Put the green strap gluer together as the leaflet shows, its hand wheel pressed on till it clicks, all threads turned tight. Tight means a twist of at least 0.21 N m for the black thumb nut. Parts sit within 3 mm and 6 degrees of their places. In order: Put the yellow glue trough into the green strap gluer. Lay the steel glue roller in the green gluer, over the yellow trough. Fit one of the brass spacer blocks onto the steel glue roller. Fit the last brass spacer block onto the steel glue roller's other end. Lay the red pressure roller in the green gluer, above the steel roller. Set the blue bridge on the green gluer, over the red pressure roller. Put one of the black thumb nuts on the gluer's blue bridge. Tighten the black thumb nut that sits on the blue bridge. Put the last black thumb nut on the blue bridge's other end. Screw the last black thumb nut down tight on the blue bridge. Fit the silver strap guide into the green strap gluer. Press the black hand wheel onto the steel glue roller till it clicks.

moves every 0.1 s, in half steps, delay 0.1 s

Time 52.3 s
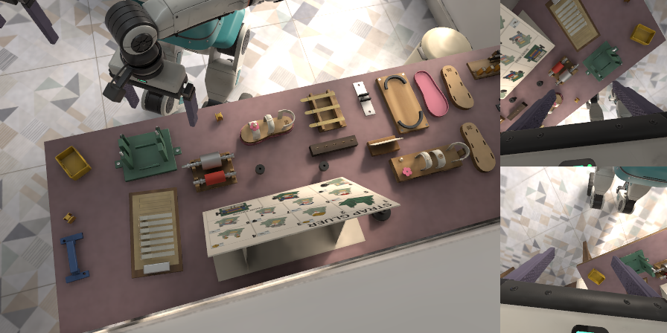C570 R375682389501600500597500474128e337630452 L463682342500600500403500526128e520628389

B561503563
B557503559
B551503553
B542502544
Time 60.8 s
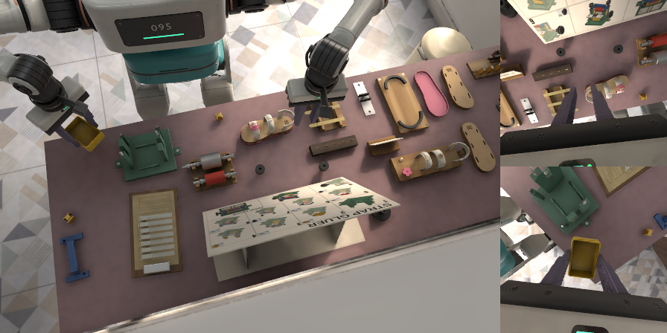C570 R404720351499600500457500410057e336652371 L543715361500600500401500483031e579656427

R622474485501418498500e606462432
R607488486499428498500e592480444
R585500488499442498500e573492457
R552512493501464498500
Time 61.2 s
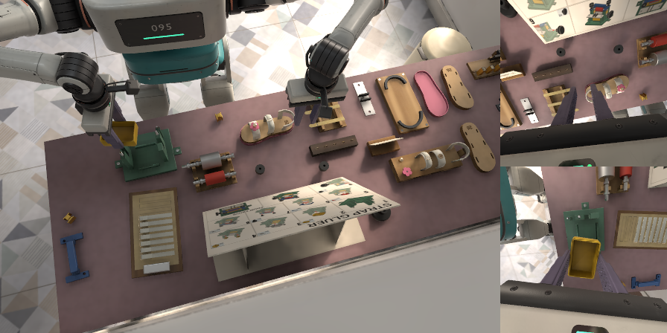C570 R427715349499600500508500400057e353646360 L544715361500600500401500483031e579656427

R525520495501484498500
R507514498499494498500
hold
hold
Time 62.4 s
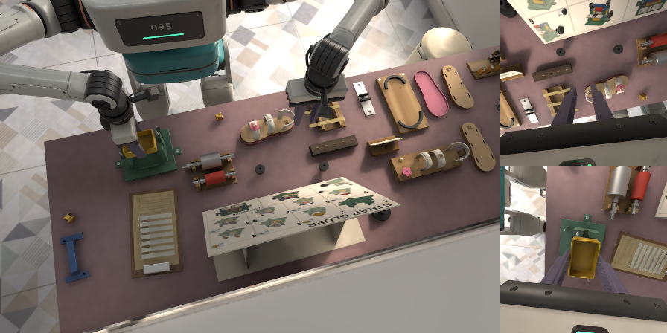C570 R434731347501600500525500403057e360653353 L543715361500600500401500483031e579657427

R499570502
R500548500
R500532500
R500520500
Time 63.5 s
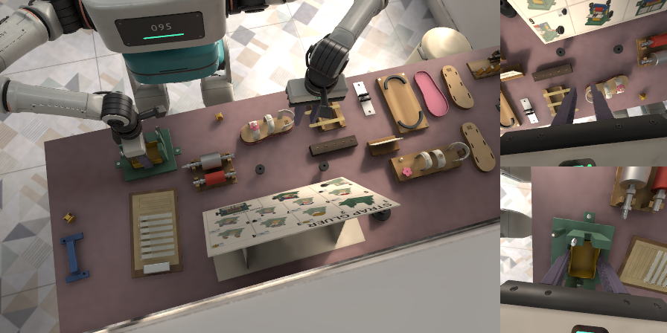C570 R434747347501600500525500403057e361659350 L543715361500600500401500483031e579657427

R500496500
R500492500
R500484500
R500470500
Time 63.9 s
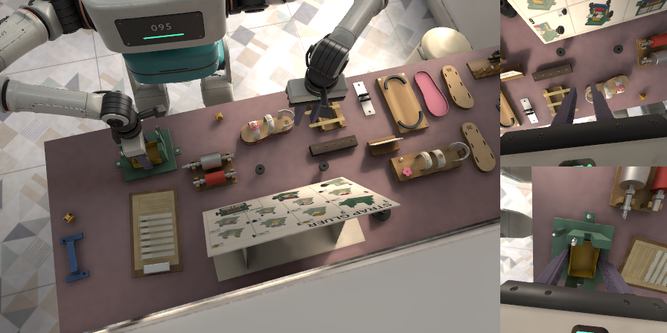C570 R434745347501600500525500403069e361658350 L543715361500600500401500483031e579657427

R500444500
R502420501
R509406498e502456520
R521406498
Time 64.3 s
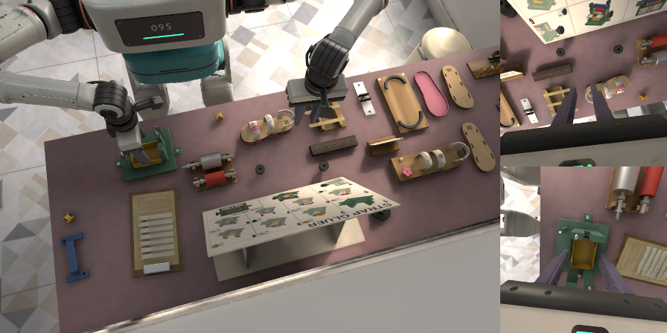C570 R434731347501600500525500403069e360651354 L543715361500600500401500483031e579657427

R547430497
R571462494
R597494490
R616518489
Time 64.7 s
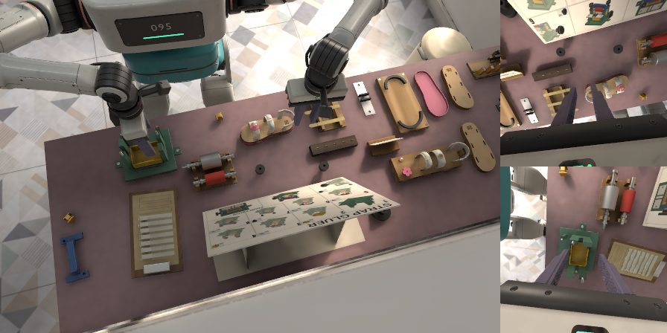C570 R447718346501600500525500403069e375646352 L543715361500600500401500483031e579656427

R622534489e626508484
R621540488498500499500
R600548488
R576554492
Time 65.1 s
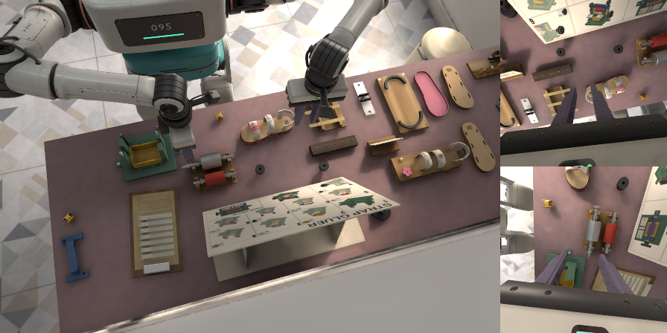C570 R473725344500600500525500403069e401650349 L543715361500600500401500483031e579656427

R543548494
R516536496
R502520499
R500506500500500500500
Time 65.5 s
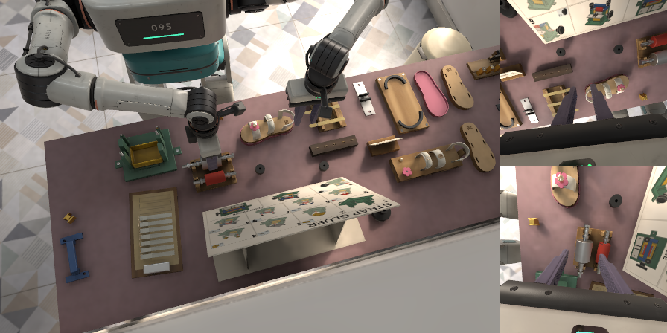C570 R481735343500600500525500403069e407654348 L543715361500600500401500483031e579656427

hold
R500500500
R498500499500500500481
hold
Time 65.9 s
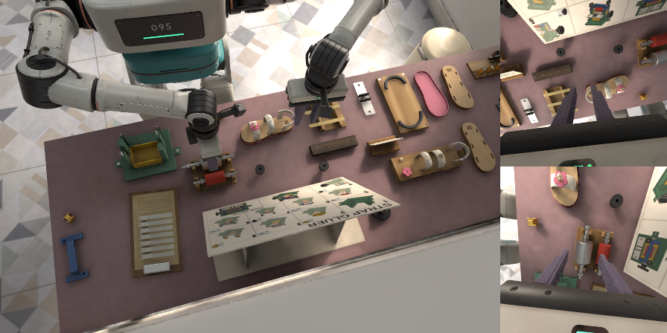C570 R481735343500600500525500403069e407654349 L543715361500600500401500483031e579656427

hold
hold
R500502500
R500512500
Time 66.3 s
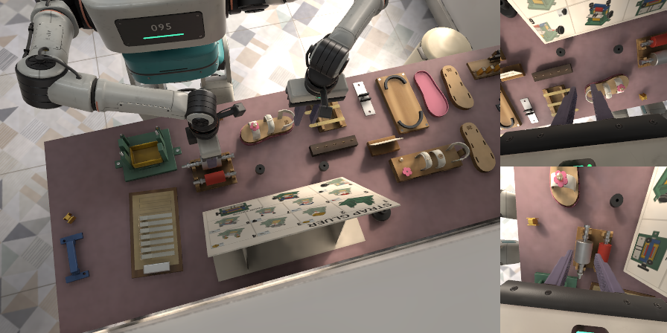C570 R480735343500600500525500403050e407654348 L543715361500600500401500483031e579656427

R500526500
R500536500
R499542502
R499538502
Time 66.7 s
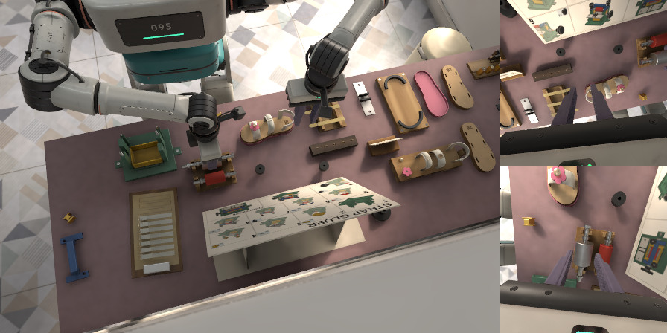C570 R480740343500600500525500403050e407657348 L543715361500600500401500483031e579656427

R502530501
R502516501
hold
hold
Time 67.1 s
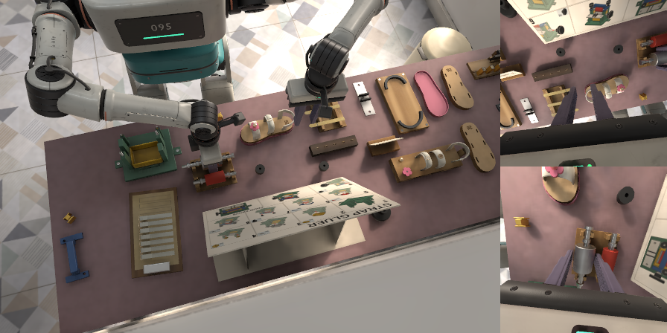C570 R481746343500600500525500403050e408660347 L543715361500600500401500483031e579656427

R500500500500498500488
hold
hold
hold
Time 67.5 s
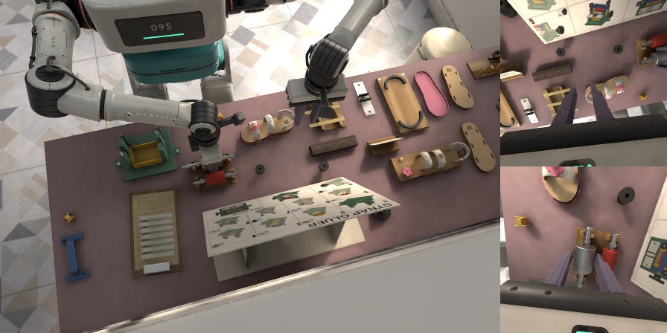C570 R481746343500600500526500403050e408660347 L543715361500600500401500483031e579656427

hold
hold
R500498500
R500486500500500500493
R498468499
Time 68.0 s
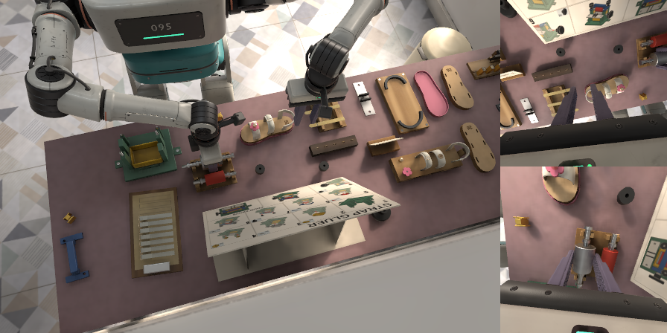C570 R480746343500600500526500403044e408660347 L543715361500600500401500483031e579657427

R498438499
R492412500
R468398501e460446515
R440402505e435444514
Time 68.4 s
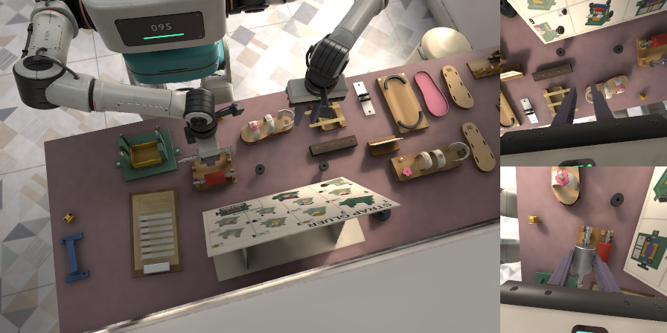C570 R479731343500600500526500403044e406654348 L544715361500600500401500483031e579656427

R410420508e409454512
R388442510
R378458511
R378470511
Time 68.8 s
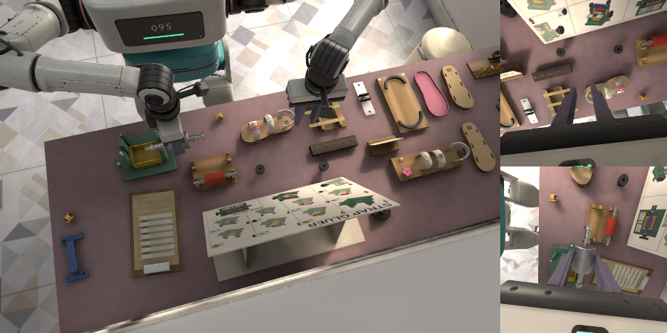C570 R458716345501600500526499404044e386645351 L543715361500600500401500483031e579657427

R392488511
R412508509e418510521
R444534504e448514512
R472552502
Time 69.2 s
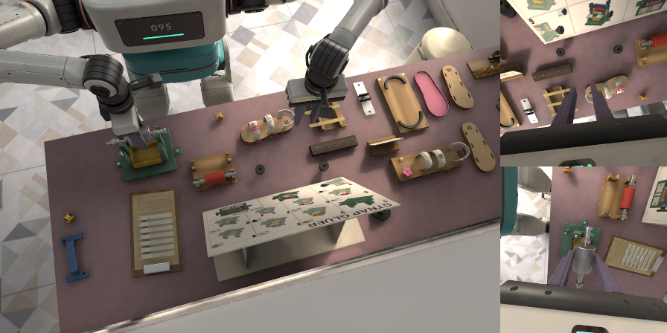C570 R436715347501600500526500403044e363645356 L543715361500600500401500483031e579657427

R489550501
R498534499
R500516500
hold
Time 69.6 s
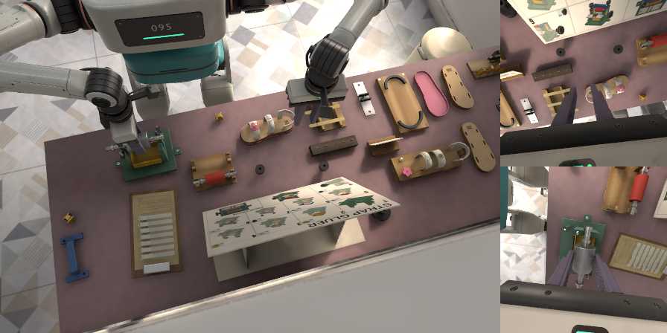C570 R434725347500600500526500403044e360650354 L543715361500600500401500483031e579657427

R499498502
hold
R500500500
R500508500
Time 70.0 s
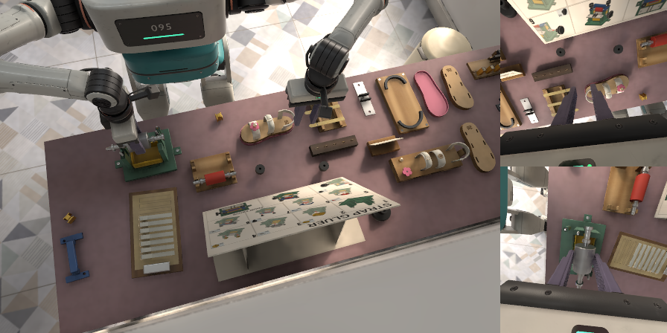C570 R434725347500600500526500403044e360650354 L543715361500600500401500483031e579657427

R499518502
R499530502
R501540502
R500548500
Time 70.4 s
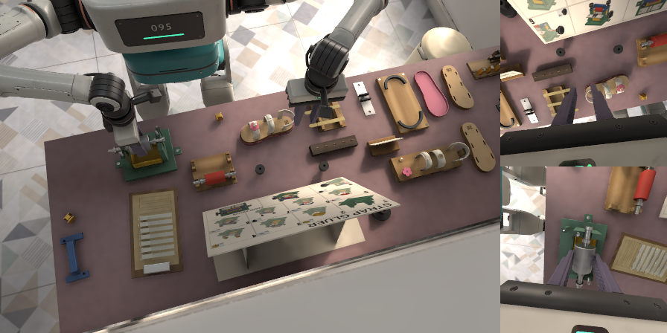C570 R434732347500600500526500403044e360653353 L543715361500600500401500483031e579657427

R500548500
R500536500e506510494
R502520501
R500508500
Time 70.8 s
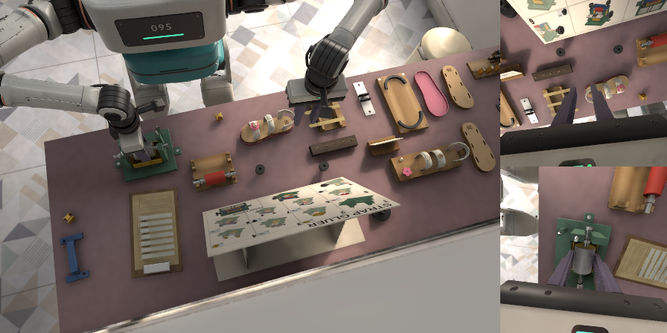C570 R434741347500600500526500403044e361656351 L543715361500600500401500483031e579657427

hold
hold
R500502500500500500510 L488504505
R500500500500500500509 L472506508500498500500
L447512515500494500500
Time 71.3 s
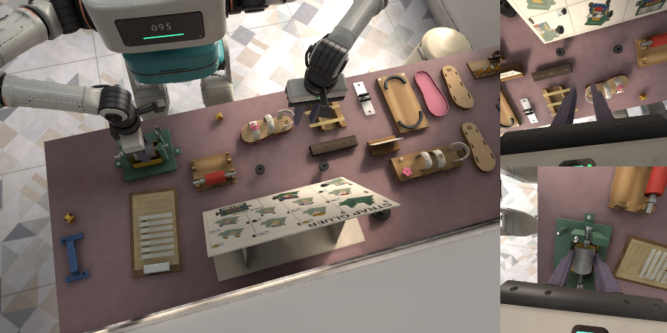C570 R434741347500600500526500403044e361656351 L542715362500600500401500483031e579656426

L424520525500492500500
R499498502 L403524531500490500500e483472474
R499492502 L387528535499488502500e472458462
R500482500 L382530537499488502500e461452449
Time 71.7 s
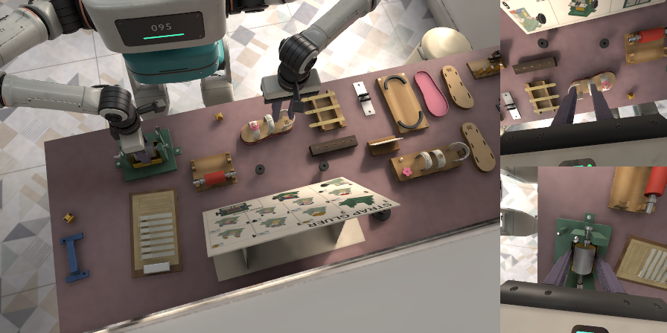C570 R434741348500600500526500403053e361656351 L527719367501600500403501477031e577653422

R499470498 L382532539499488502500e450450439
R497446497500498500500 L382534537499488502500e435450430
R492426493500496500500 L385538536501490502500e424454425
R477424478500490500500 L405548530501492504500e425468429
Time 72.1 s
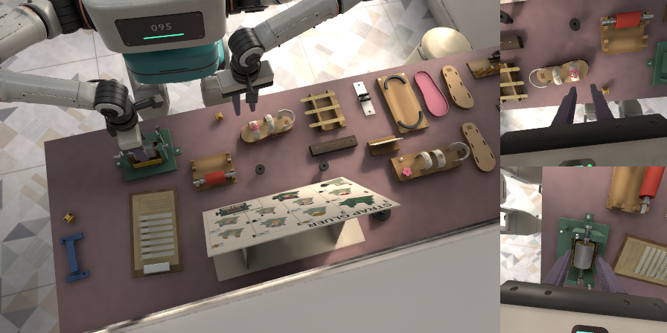C570 R434731347500600500527500404053e359651354 L498727376501600500405501468031e560638404

R460436461500484500500 L433556521501494504500
R439464440500476500500 L463548512
R421490422500468500500 L484534504499498502500
R411508413499464502500 L496518499
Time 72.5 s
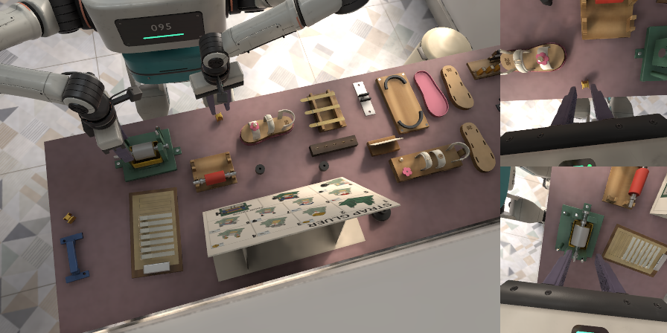C570 R425720339501600500538500408053e352652357 L486737380500600500407500464031e551636395

R410514412499462502500e460530515
R408516411499462502500e469526514
R408518410498462501500e477526508
R413528413498464501500e485526502
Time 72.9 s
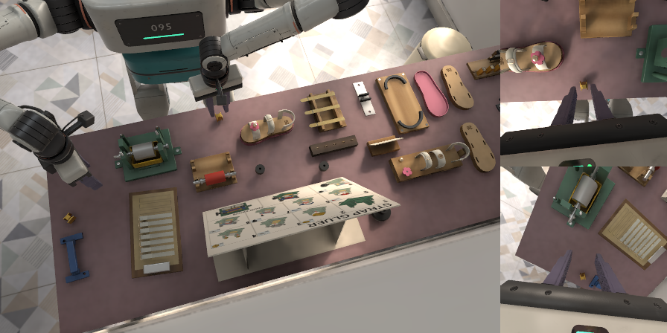C570 R405722320501600501563500422053e342659361 L485739380500600500407500463031e550637394

R421540422499468502500e492526498
R442556443499476502500e495528494 L500500500
R463566462498484501500e495526496
R483556480
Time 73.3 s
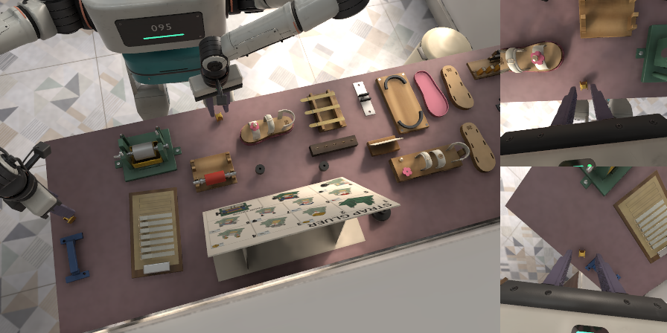C570 R388732303501600501580500440053e340667360 L485739380500600500407500464031e550637394

R496538493
R501518498
hold
hold
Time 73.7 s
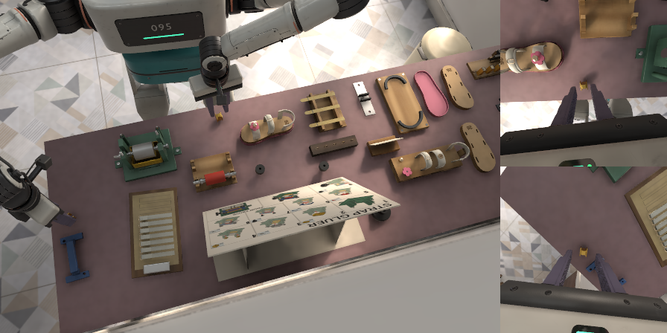C570 R386739301500600500581500441053e340669360 L485739380500600500407500464031e550637394

L500510500
L500520500
L499530502
L498534501
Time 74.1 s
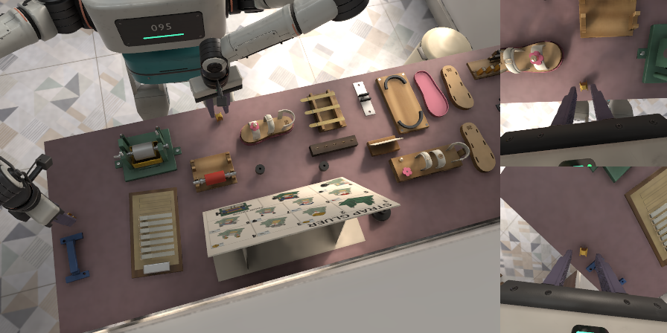C570 R386739301500600500581500441053e340669360 L485741380500600500407500463031e550638392

L499530502e484504485
L499522502
L500512500
L500504500
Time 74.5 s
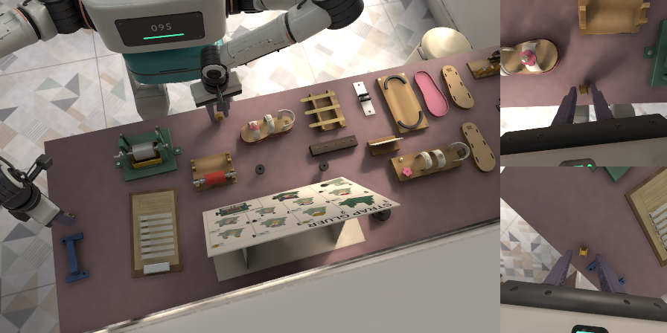C570 R386739301500600500581500441053e340669360 L485748381500600500407500464031e547640389

hold
hold
R500500500500500500480 L500500500500500500481
hold
hold
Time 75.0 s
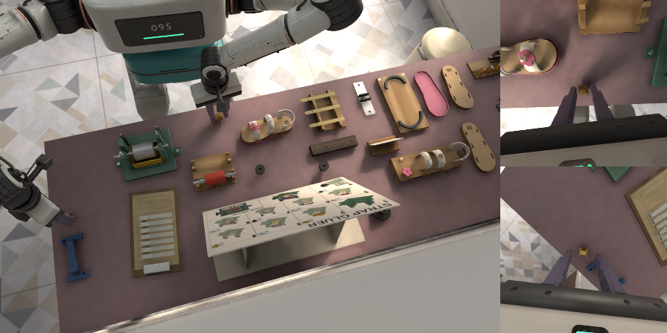C570 R386739301500600500581500441053e340669360 L485748381500600500407500463031e547640388

hold
hold
hold
L500492500500500500493
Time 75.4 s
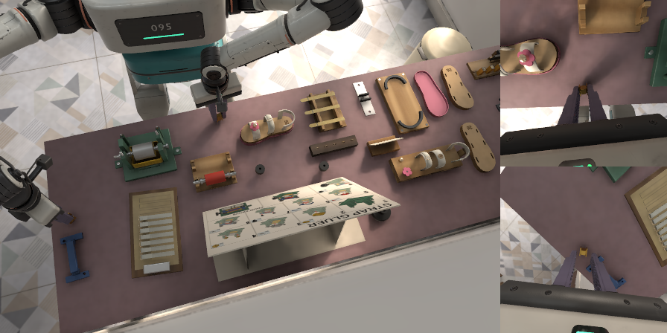C570 R386739301500600500581500441033e340669360 L485748381500600500407500463017e547640388

L500478500500500500504
L497454497
L492426493
L478410483500502500500e498472529
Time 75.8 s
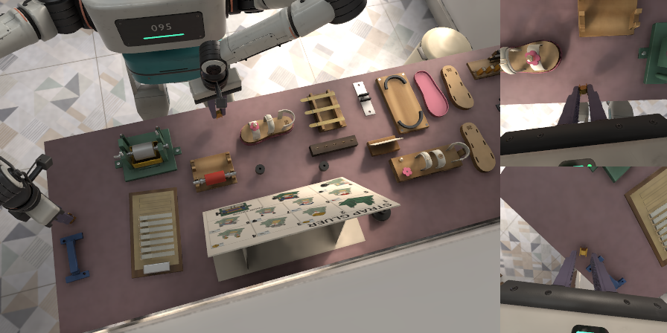C570 R386739301500600500581500441033e340669360 L484741380500600500407500464017e549638391

L456406466500504500500e472470508
L430416448501506498500e443474481
L412438432500508500500e421484457
L402454424500508500500e409494449
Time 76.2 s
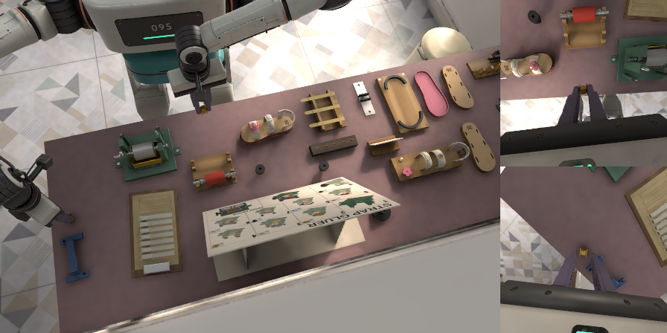C570 R386739301500600500581500441033e340669360 L470720369501600500405501468017e538631390

L400462422499508502500e404502452
L409472429499508502500e412510459
L422484439498508501500e424514467
L444502456e445516475
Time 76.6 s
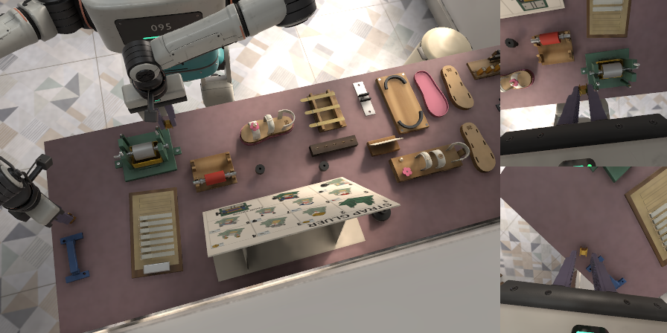C570 R386739301500600500581500441033e340669360 L450714354501600501404501474017e519633381

L470524474498502501500e470516483
L489534488e487514488
L497536497e497512491
L500526500e498508493
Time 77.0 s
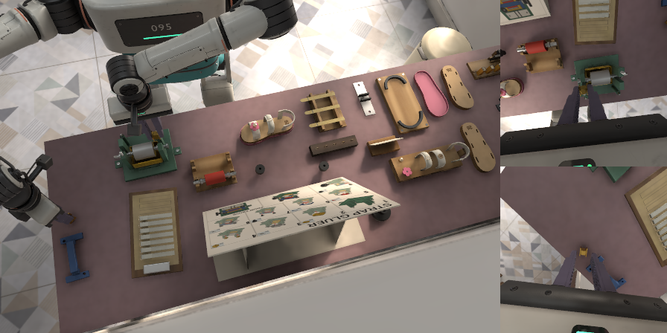C570 R386739301500600500581500441033e340669360 L446719351500600500403500475017e514636378

Le499502498
L500502500
hold
hold
R499510502500498500500 L502508501
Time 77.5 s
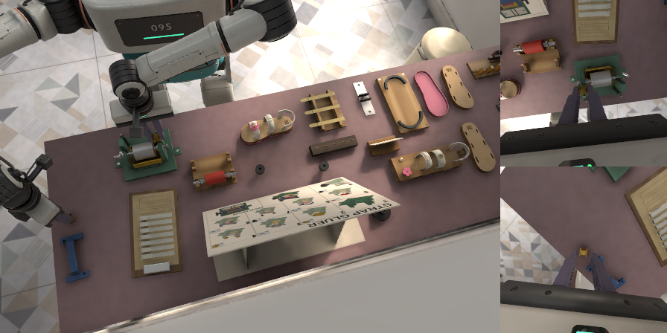C570 R386739301500600500581500441033e340669360 L446721351500600500403500474017e514637377

R499520502 L501516502500498500500
R500530500 L499522502
R500534500500498500500 L500524500
R500530500 L500534500
